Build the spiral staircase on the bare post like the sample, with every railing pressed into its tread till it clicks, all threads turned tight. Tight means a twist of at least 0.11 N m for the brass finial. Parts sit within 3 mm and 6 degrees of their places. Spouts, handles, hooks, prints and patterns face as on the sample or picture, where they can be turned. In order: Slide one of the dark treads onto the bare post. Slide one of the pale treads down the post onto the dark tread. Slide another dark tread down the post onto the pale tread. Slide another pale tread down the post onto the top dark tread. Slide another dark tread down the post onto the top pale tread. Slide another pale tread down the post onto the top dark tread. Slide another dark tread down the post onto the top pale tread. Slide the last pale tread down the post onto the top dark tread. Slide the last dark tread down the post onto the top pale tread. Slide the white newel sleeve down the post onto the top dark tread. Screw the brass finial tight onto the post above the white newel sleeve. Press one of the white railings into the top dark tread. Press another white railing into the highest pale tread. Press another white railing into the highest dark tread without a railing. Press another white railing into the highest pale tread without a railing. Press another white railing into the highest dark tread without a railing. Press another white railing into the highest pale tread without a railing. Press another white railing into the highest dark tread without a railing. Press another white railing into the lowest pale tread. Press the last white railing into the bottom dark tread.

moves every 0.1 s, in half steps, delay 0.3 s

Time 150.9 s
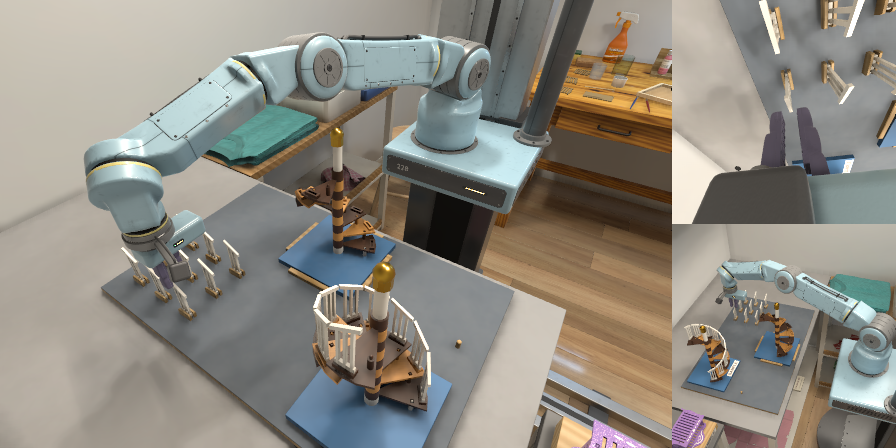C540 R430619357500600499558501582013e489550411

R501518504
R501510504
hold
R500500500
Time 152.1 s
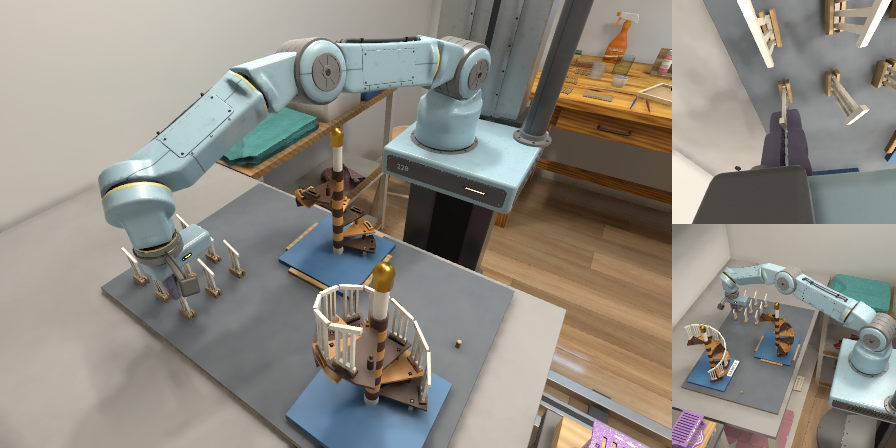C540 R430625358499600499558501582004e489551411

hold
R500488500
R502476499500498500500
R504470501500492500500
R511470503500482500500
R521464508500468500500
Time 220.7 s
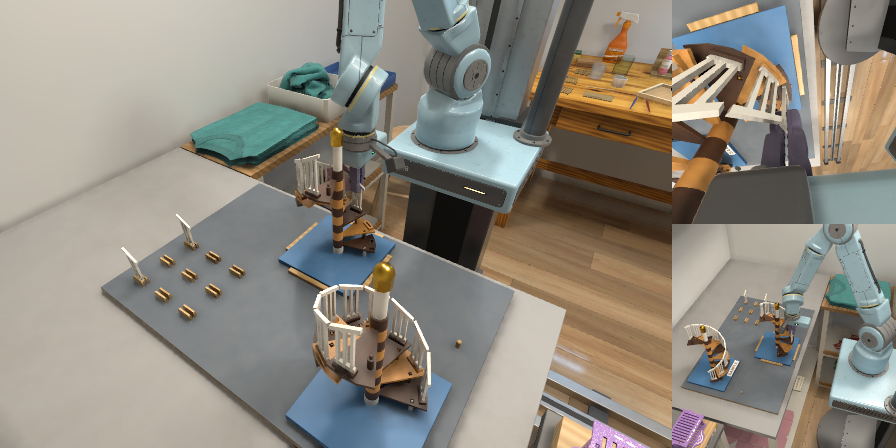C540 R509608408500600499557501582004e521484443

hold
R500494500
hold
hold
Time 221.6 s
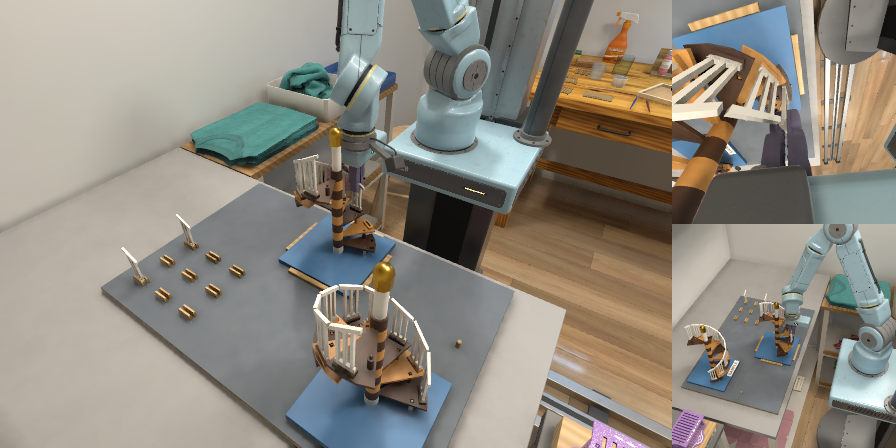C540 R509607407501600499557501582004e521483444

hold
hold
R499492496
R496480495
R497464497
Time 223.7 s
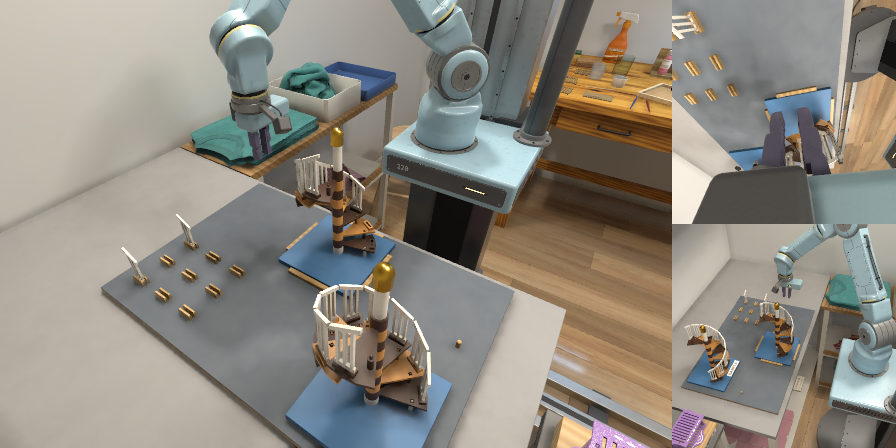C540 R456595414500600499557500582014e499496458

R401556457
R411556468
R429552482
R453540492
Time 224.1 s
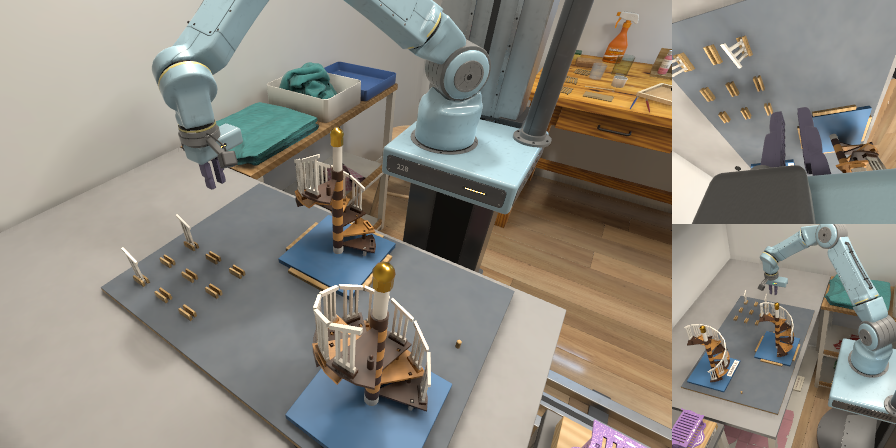C540 R433606405500600500558500582014e485516449

R474528498
R492512501
hold
hold
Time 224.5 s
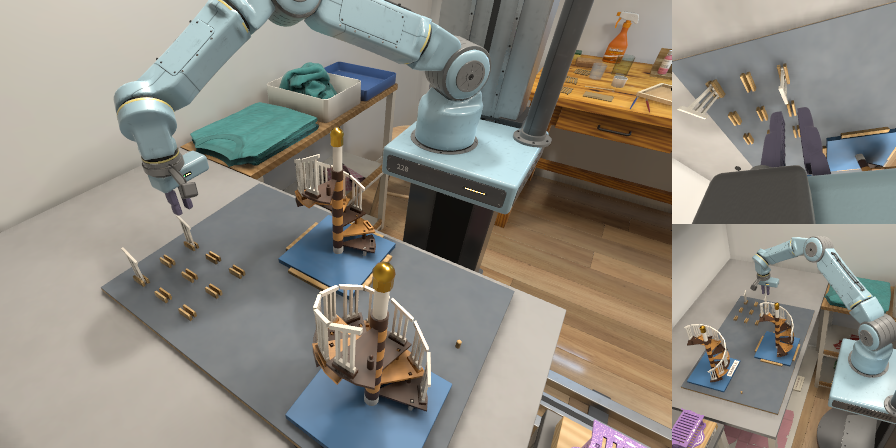C540 R420616402500600500558500582014e479529445

hold
R500510500
R502520499
R502530499
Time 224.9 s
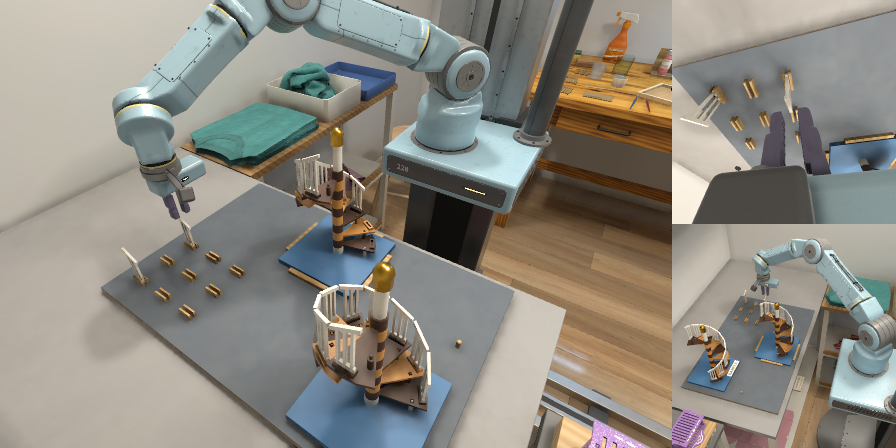C540 R419617402499600500558501582014e479530445

R503532501
R503526503
R501518504e496508508
R501510504e496506508
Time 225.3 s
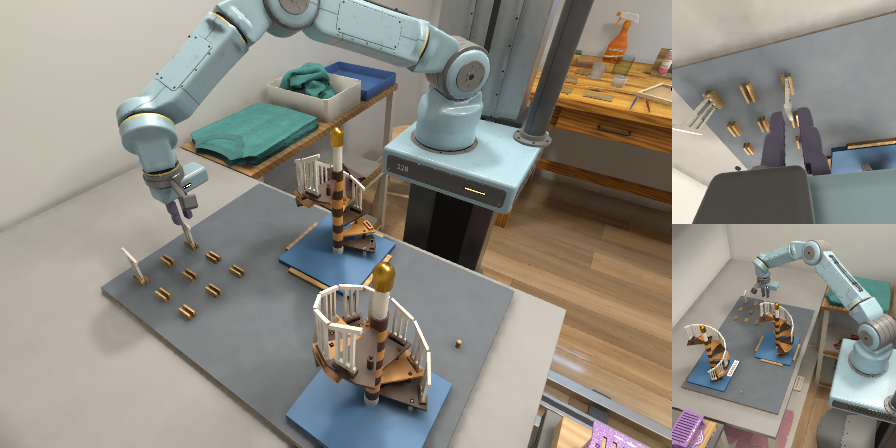C540 R419623402500600500558501582014e478532444

Re497502505
hold
hold
R500500500500500500486
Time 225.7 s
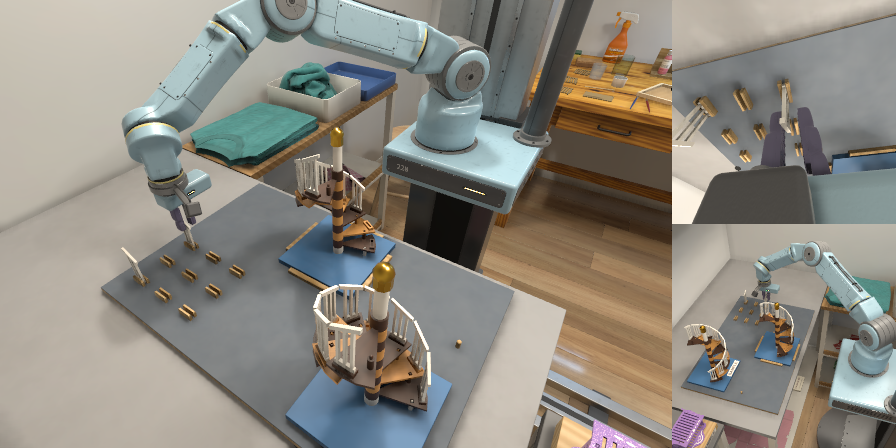C540 R420625403500600499558501582014e477534445

hold
hold
hold
hold
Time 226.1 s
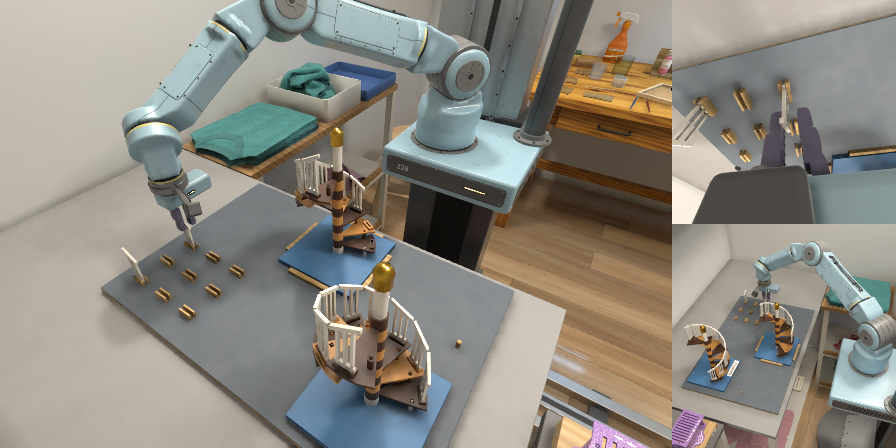C540 R420625403499600499558501582005e477534445

hold
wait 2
R500488500
R501476502
R506472513
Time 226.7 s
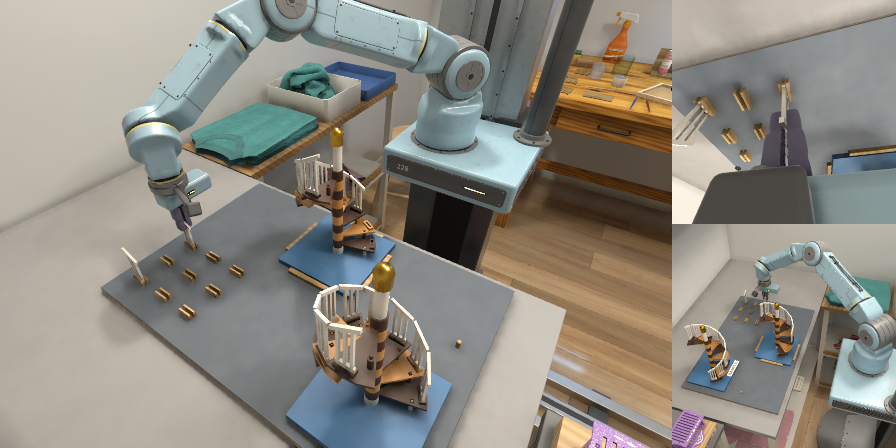C540 R420625403499600499558501582003e477534445

R515474527500502500500
R535466547
R559458565500502500500
R580454570
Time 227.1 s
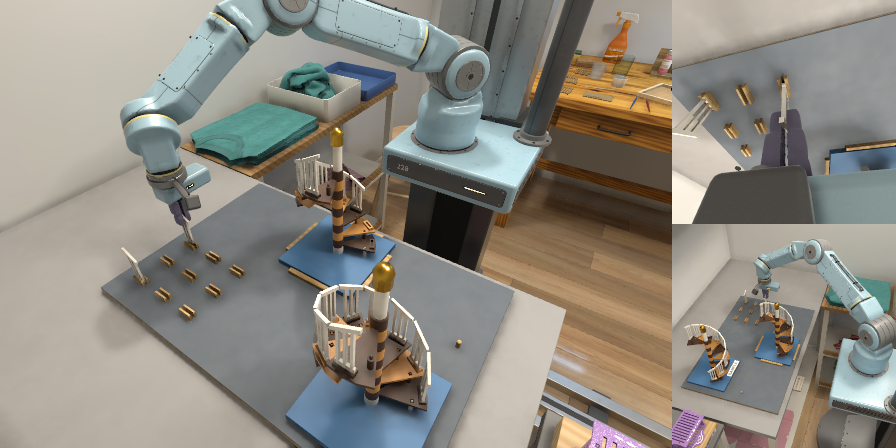C540 R421621404499600499558501582003e478528448

R595456565502504499500e554406556
R609458556501506497500e562410547
R616460546499504498500e570414534
R621464534499504498500e576420519
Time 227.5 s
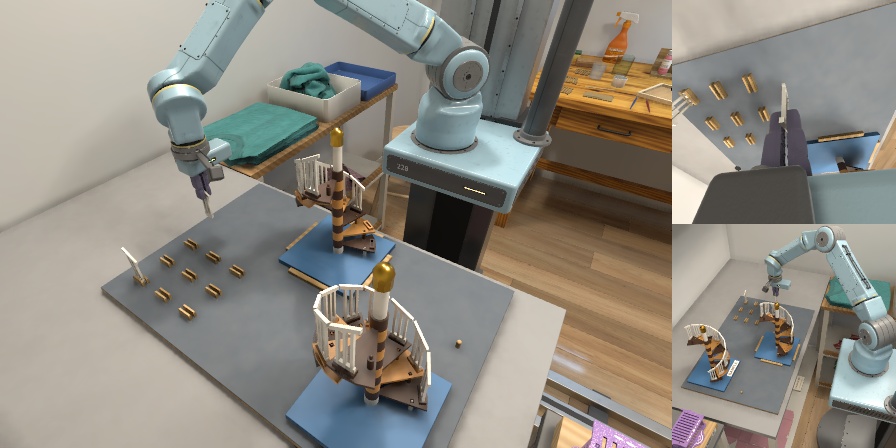C540 R435612417499600499559501581003e488508459

R625468522502506499500e577430508
R628472510502508499500
R626476498499508498500
R626480487499508498500
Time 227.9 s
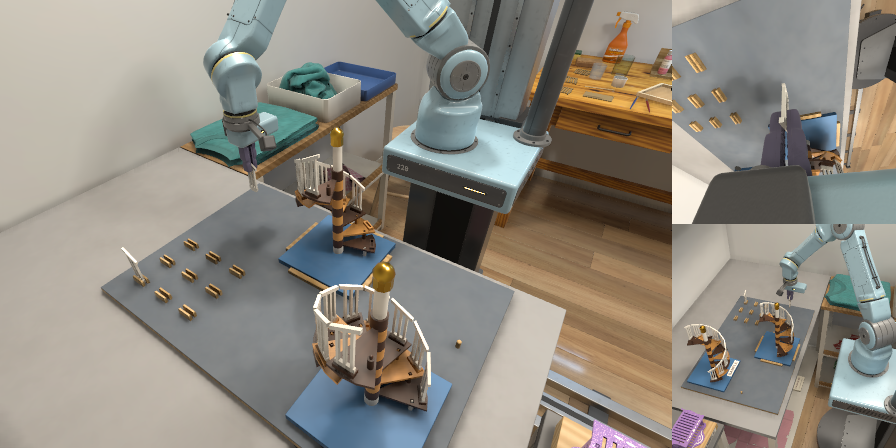C540 R460603427499600499562501578003e504491464

R627484477502510499500
R625488465502512499500
R620492456499514498500
R608500445499518498500e544488460
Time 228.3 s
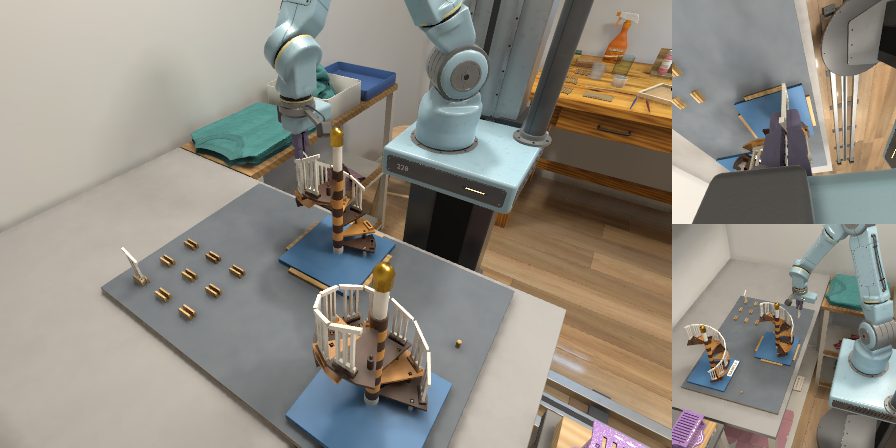C540 R487598426499600499567501574003e521480460

R592508434501522497500
R561518431501526497500
R532524437500528500500
R499534446500530500500
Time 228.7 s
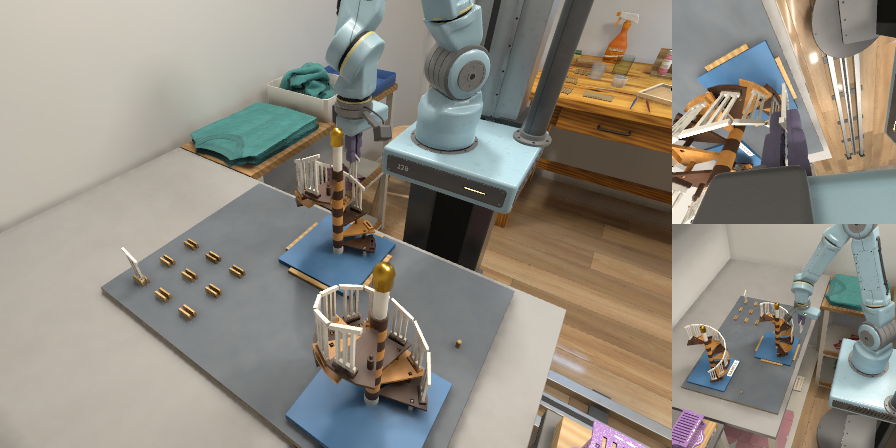C540 R512597416500600500576500565003e532476451

R479540456499528498500
R475538475499518498500
R484528491500510500500
R492514496
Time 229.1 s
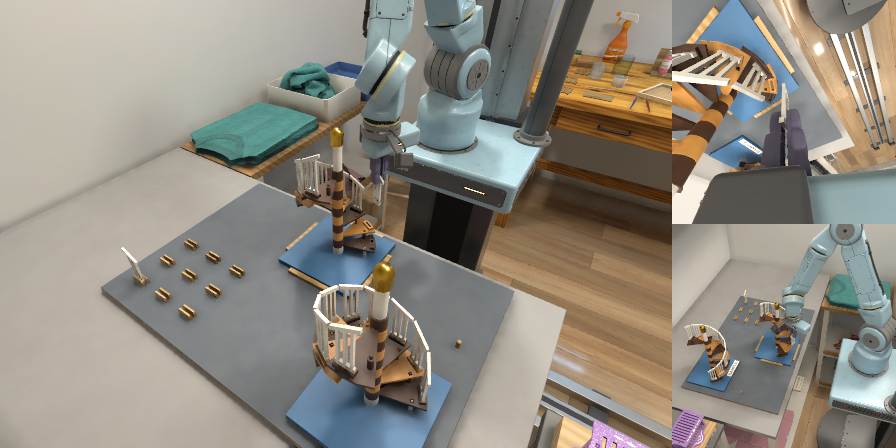C540 R517604403501600501588499547003e528482438

hold
R500500500
hold
hold
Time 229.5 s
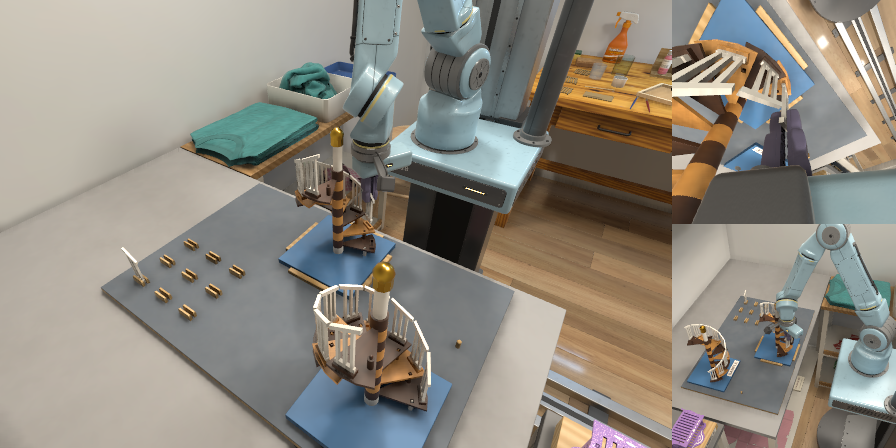C540 R514609400501600501591498541003e526484435

R501504502498500501500
R503508503
R503510501499500503500
R500508500499500503500
R500508500
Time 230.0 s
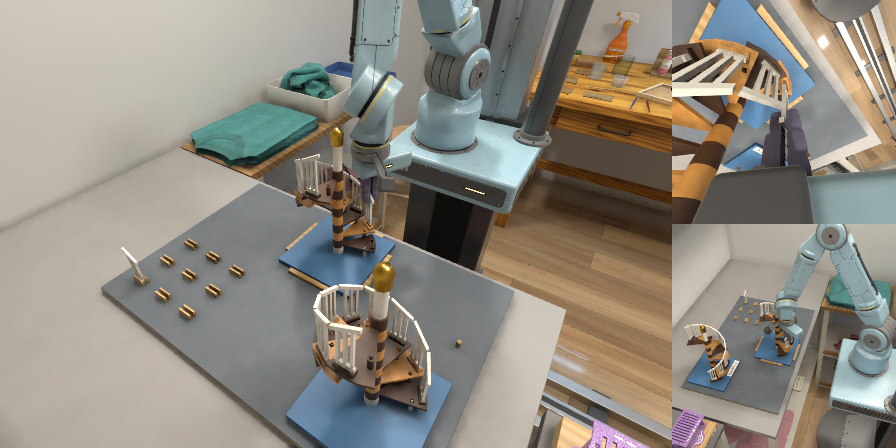C540 R514609401501600500591499541003e526485434

R501508502
hold
hold
hold
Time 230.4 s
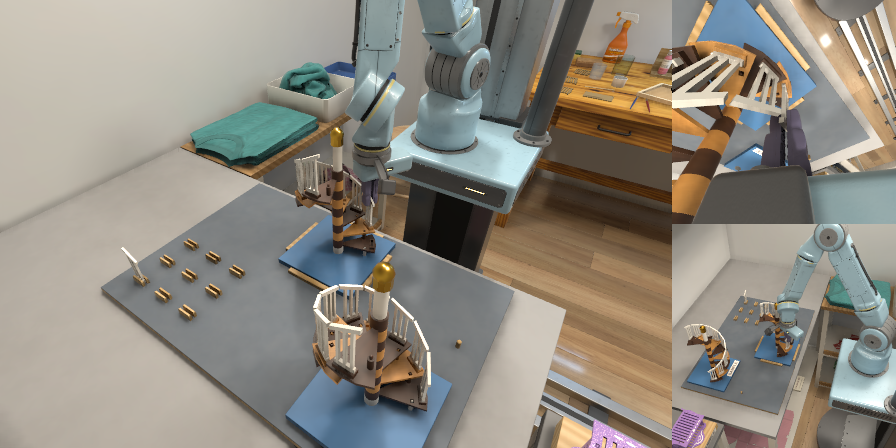C540 R514611401500600499591500541003e526485432

R500506500
R500510500
R500514500
R500520500
hold
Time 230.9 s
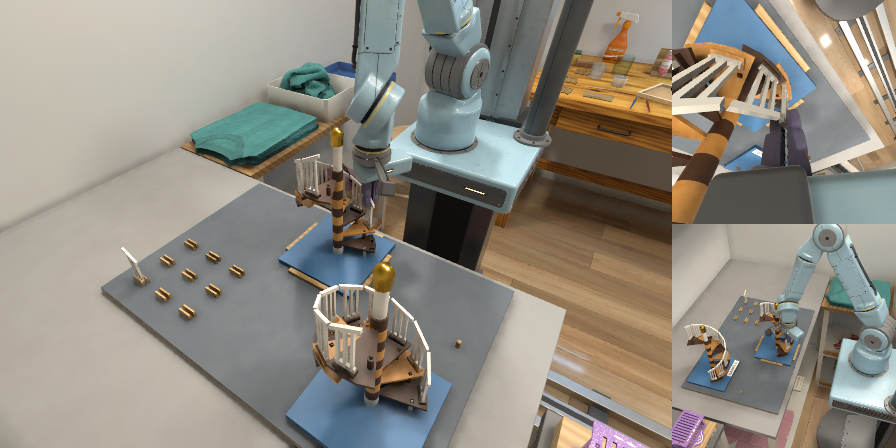C540 R515612401500600499591500541003e526486432

hold
R500510500
R500504500
R500500500
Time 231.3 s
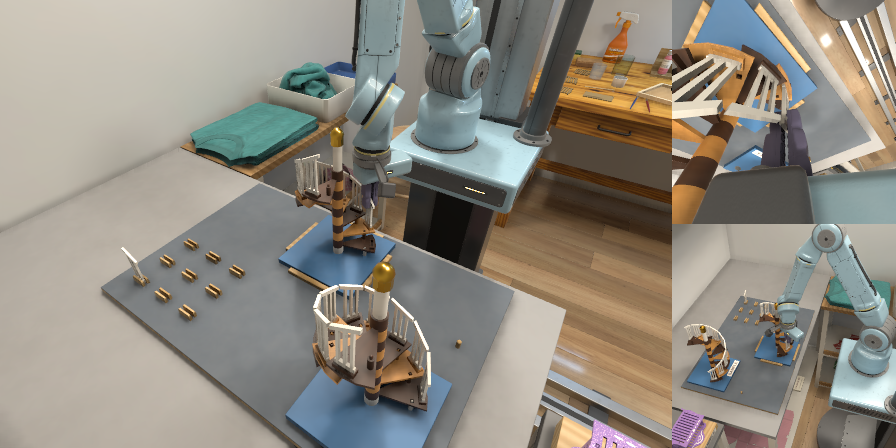C540 R515612401500600499591501541004e525486431

R500494500
hold
hold
hold
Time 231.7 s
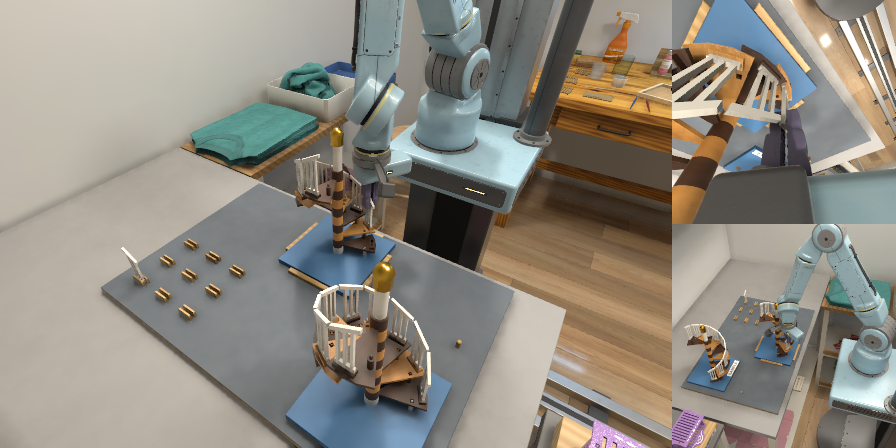C540 R515612401500600499591500541003e526486432

R500496500500500500510
R501496502500500500508
hold
hold
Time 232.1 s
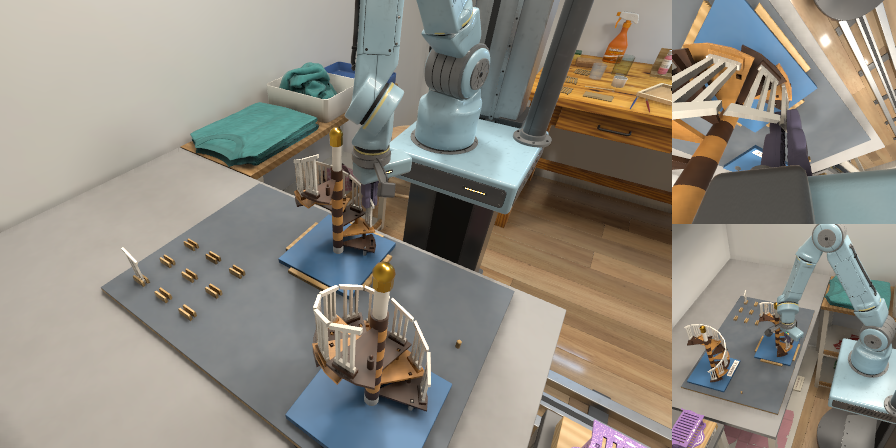C540 R514612401500600499591500541004e525486432

hold
hold
R497492499
R495480497
R496466499e505484534
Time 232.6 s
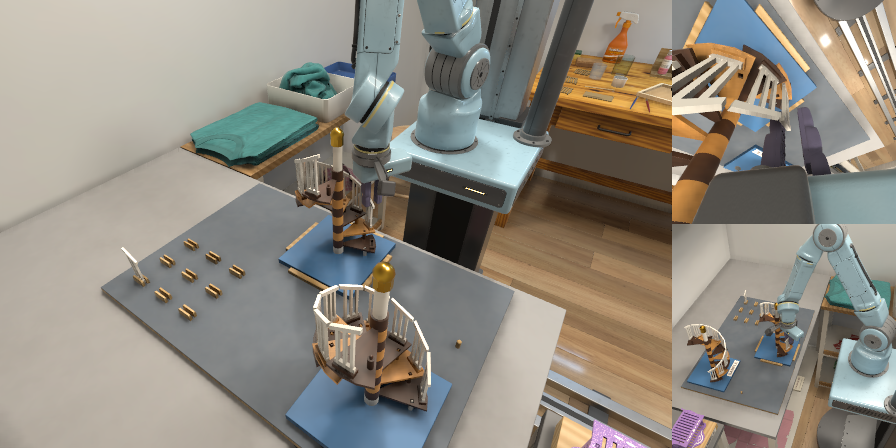C540 R514612401500600499591500541014e526485432

R499454503
R501440516500498500500
R501428529503496501500
R491424537505494503500
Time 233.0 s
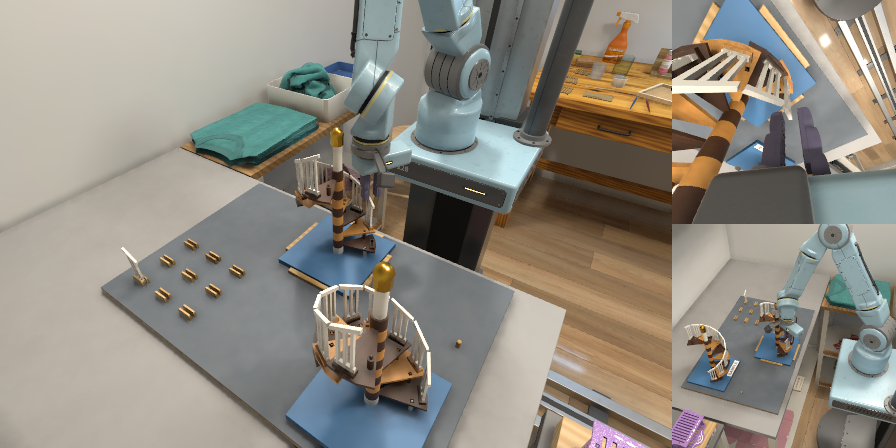C540 R514605401500600499591500541014e527482439

R476426535508494504500
R451438523509492503500
R427448509509490503500
R403464494510490505500
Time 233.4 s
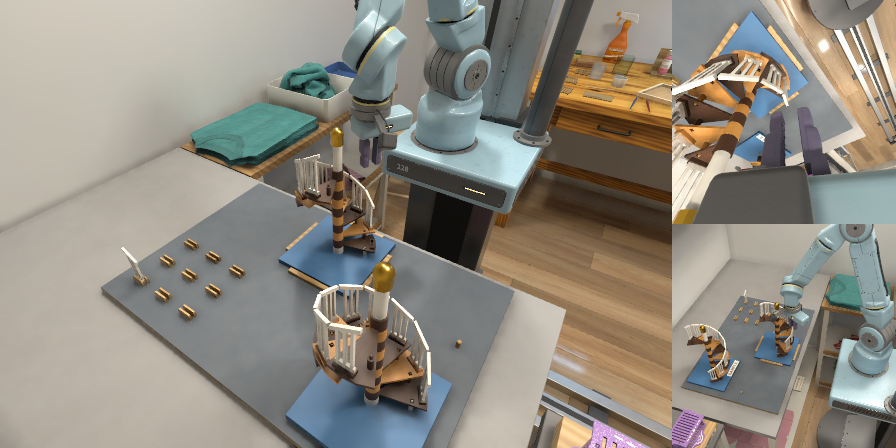C540 R511589408498600502589501545014e538474452

R391478482511490507500e442524484
R382492470511488507500
R383504465511488507500
R386512462511488507500
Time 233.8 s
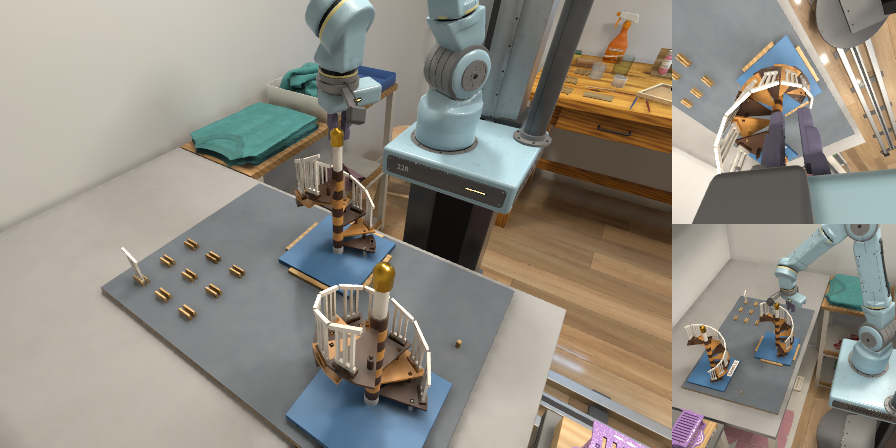C540 R492580407494599510586500552014e533476452

R387518459509490508500
R387524459509490508500
R389530457509488509500
R391534456509488509500e435576450
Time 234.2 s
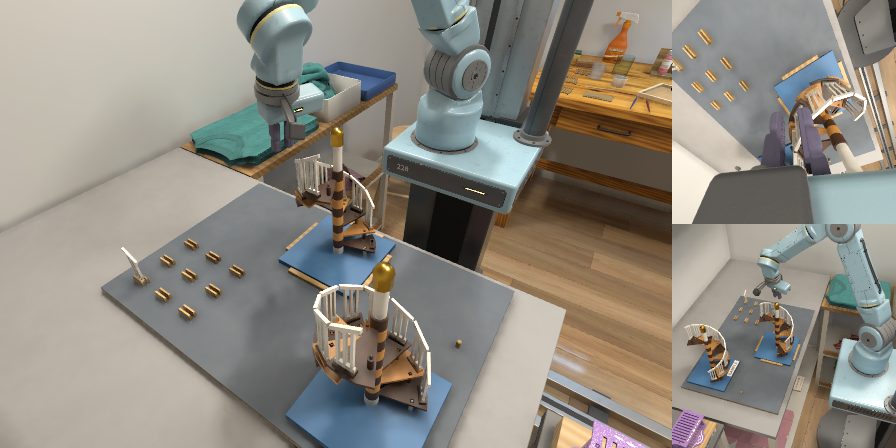C540 R467582400488598516581500559014e517486443

R393538456509488509500e437582449
R393544458509486509500e442588446
R395548457510486511500e449596443
R398552460510486511500e454606444
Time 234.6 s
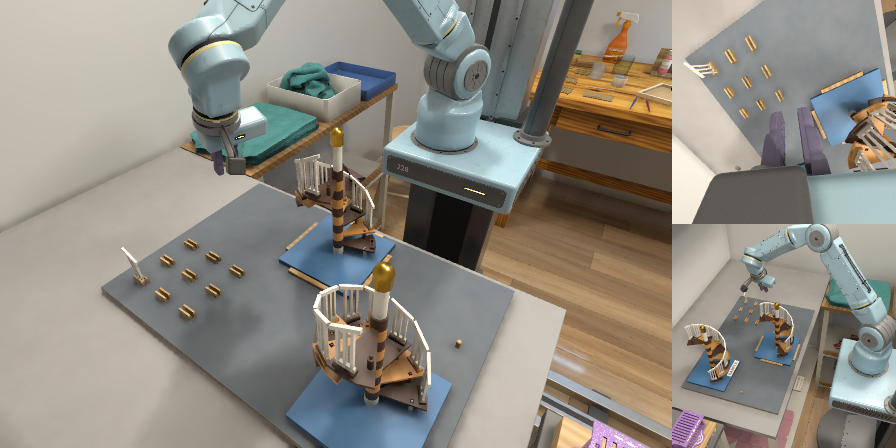C540 R443589391481596522576500565014e503502432

R401556463510484511500e460614448
R411556466511484513500e467614452
R422556469509486514500
R430558475508486512500
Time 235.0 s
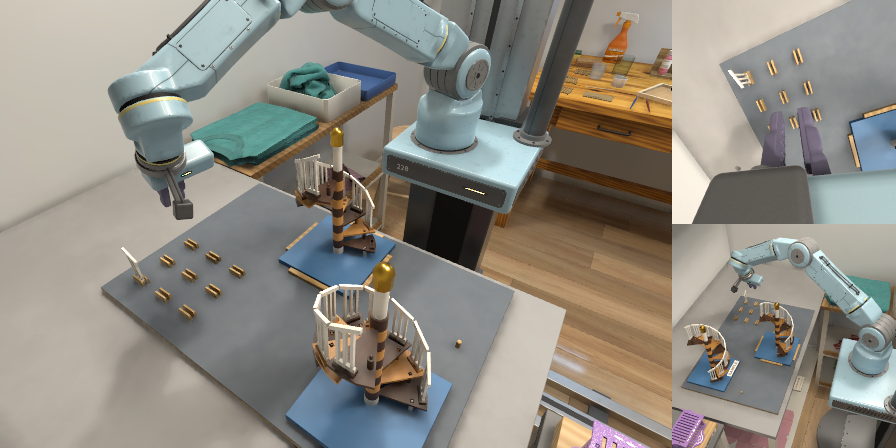C540 R421599383472592528569499573014e492525421

R437560481508486512500
R451554487508488510500
R472540492505492509500
R489522497502494506500
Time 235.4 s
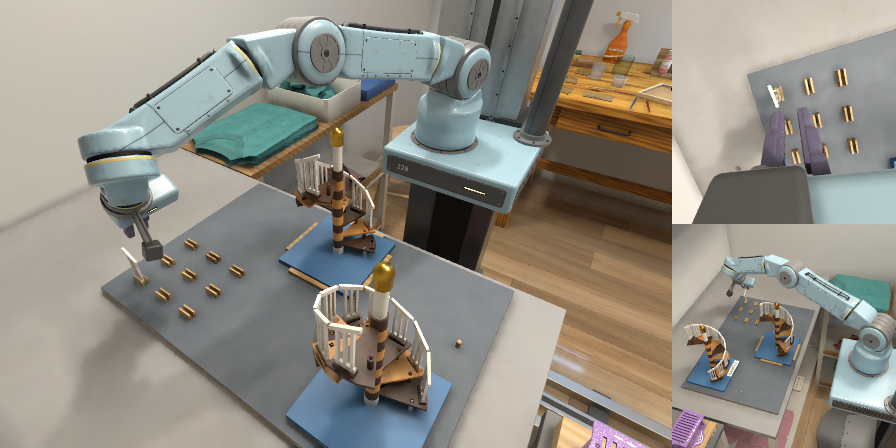C540 R405612378462587531561499579014e488551412

R497508499
hold
R499502498
hold
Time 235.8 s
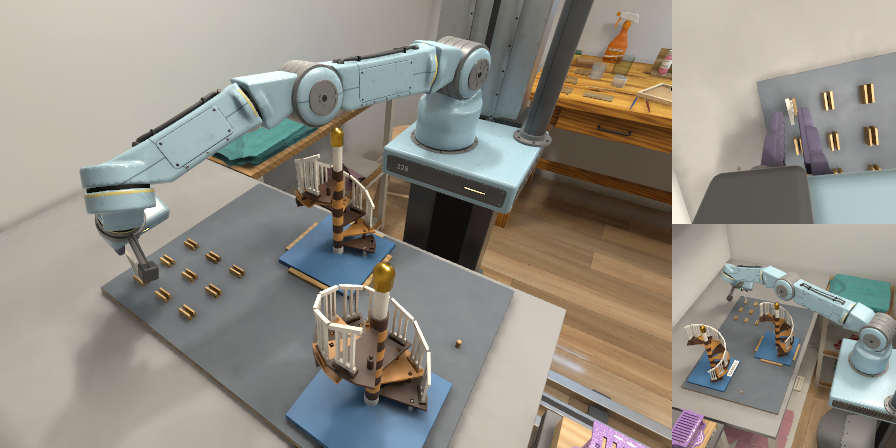C540 R402617378457585531558499582014e487559411

hold
R500508500
R500518500
R502530499
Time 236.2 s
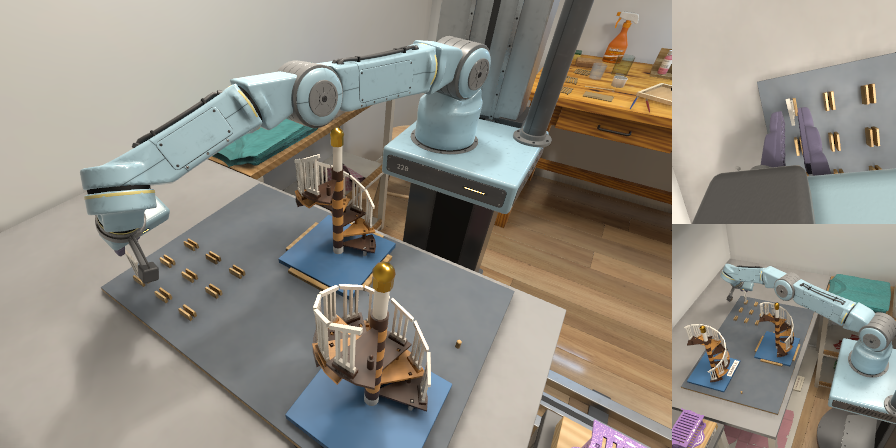C540 R401617378457585531558499582014e487560411

R503534501499500503500
R503528503
R503516503500500500500
R503510503
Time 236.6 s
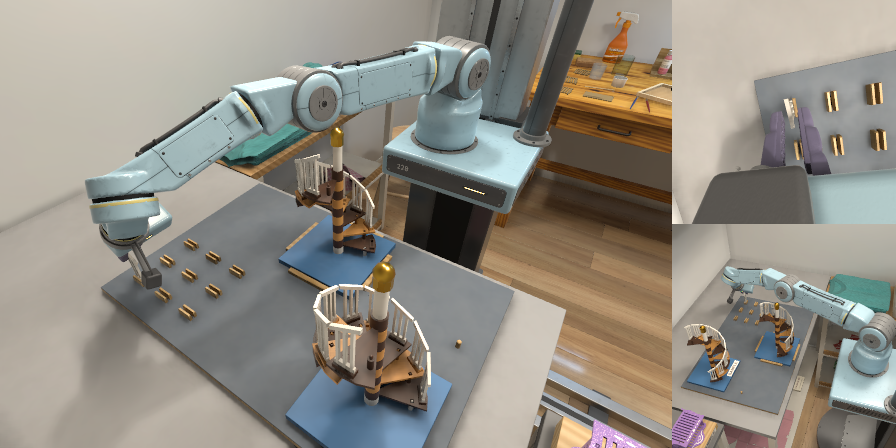C540 R402623378456585531558500582014e487562411

hold
hold
hold
R499500498500500500486
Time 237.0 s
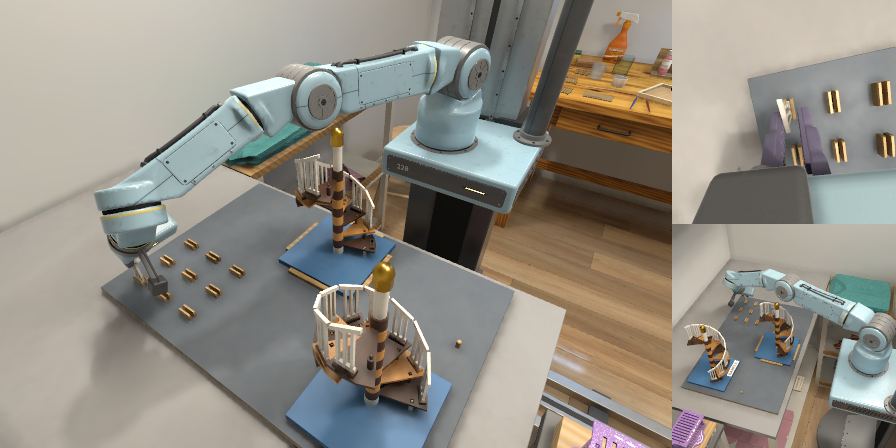C540 R402626378456585531558500582014e487561411

hold
R500500500
hold
hold
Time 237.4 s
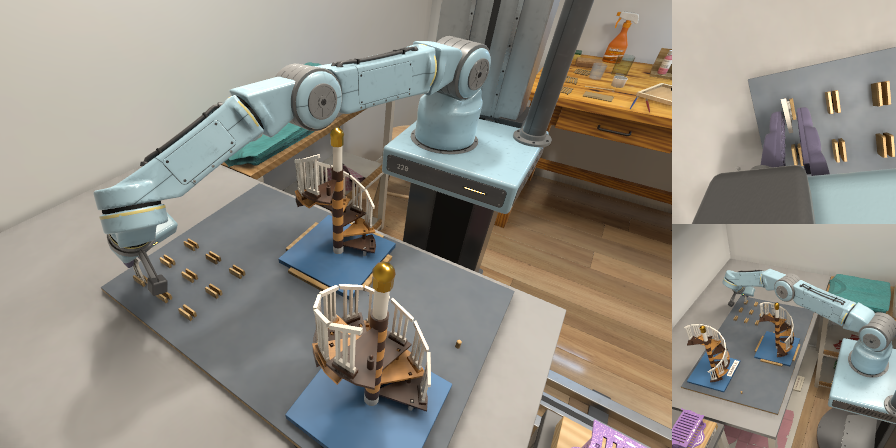C540 R402626378456585531558500582004e487562411

hold
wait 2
R500488500
R502478499
R509472503500504500500
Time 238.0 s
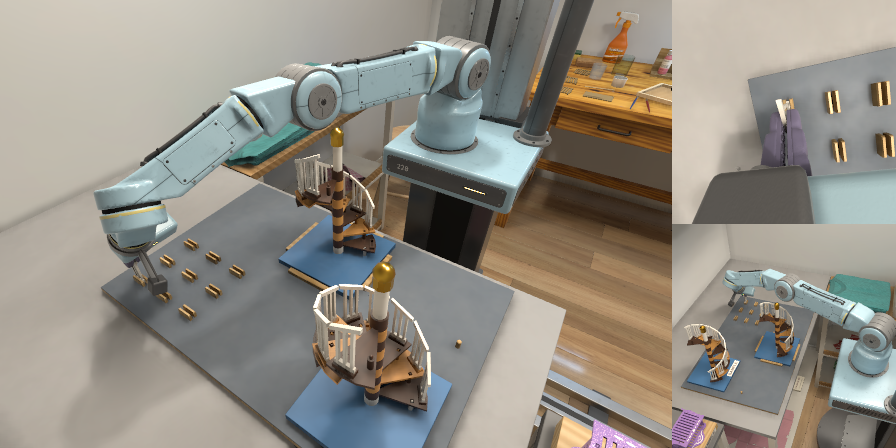C540 R402625378456585531558500582003e487561411

R522470503500510500500
R546462506500520500500
R568456507500530500500
R583452504500536500500
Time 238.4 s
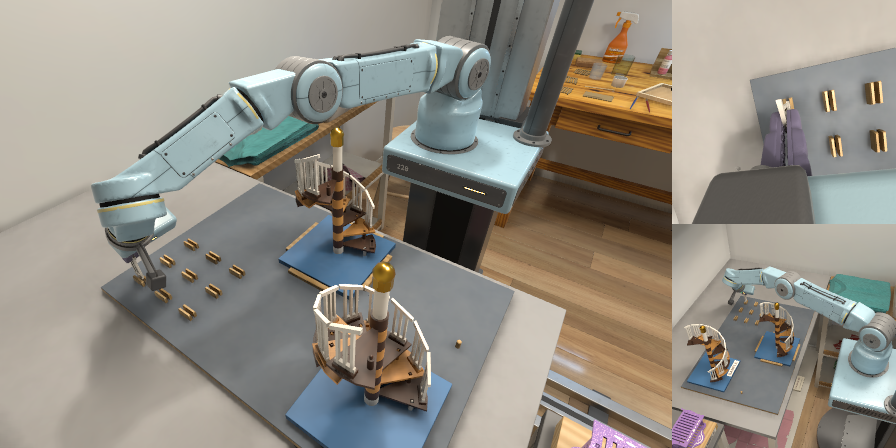C540 R404621379457585531559500580003e488554411

R593454501500538500500e535424492
R602460496500540500500e537432492
R608464494502540499500
R611470486501538497500
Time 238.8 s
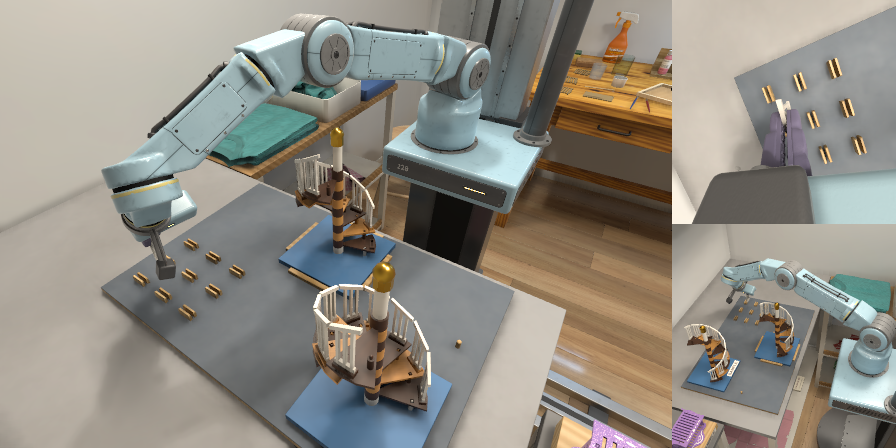C540 R419611379464585540576501566003e495536410

R610478482499536498500
R613484479500534500500
R616490474500532500500
R615496472500530500500e539474485
